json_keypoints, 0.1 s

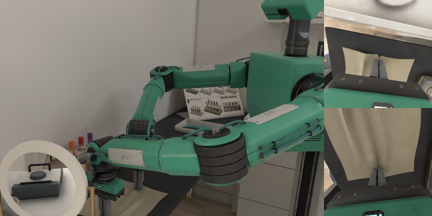R 578 3 16, 1 0 -100, 84 -55 0, 3. L 685 168 15, 0 -1 -100, 83 -55 0, 2. Base. Camera 623 984 567, -12 -96 -26, -99 11 3
{"right": {"points": [577.4, 2.1, 135.6, 568.7, 8.8, 15.6, 587.7, -3.7, 15.7]}, "left": {"points": [685.5, 169.0, 135.1, 694.5, 161.8, 15.2, 676.0, 174.1, 15.1]}, "base": [0.0, 0.0, 0.000]}

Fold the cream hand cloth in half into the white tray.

{"right": {"points": [577.7, 1.9, 149.5, 568.0, 8.8, 29.5, 588.6, -4.7, 29.6]}, "left": {"points": [685.8, 169.6, 148.7, 695.5, 162.2, 28.7, 675.5, 175.5, 28.7]}}
